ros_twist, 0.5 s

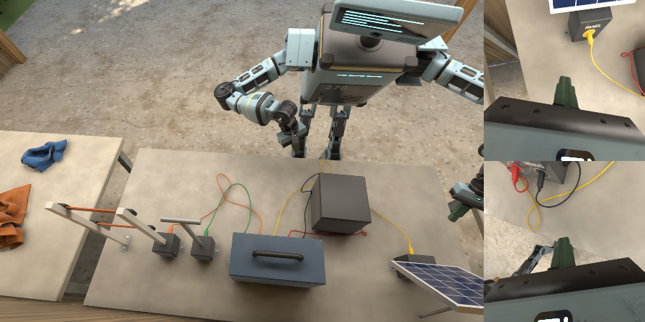R 402 -219 113, 19 35 -92, 47 -85 -22, 0. L 657 317 135, 47 -22 -86, -42 -91 0, 0. Base. Camera 981 -382 997, -50 -6 -86, -9 100 -2

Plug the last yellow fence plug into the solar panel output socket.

right_twist: {linear: {x: -0.004, y: 0.206, z: -0.089}, angular: {x: 0.00, y: 0.10, z: -0.14}}
right_gripper: {position: 0.000}
left_twist: {linear: {x: 0.030, y: -0.224, z: -0.074}, angular: {x: -0.11, y: -0.17, z: -0.51}}
left_gripper: {position: 0.000}
cmd_vel: {linear: {x: 0.000, y: 0.000}, angular: {z: 0.000}}
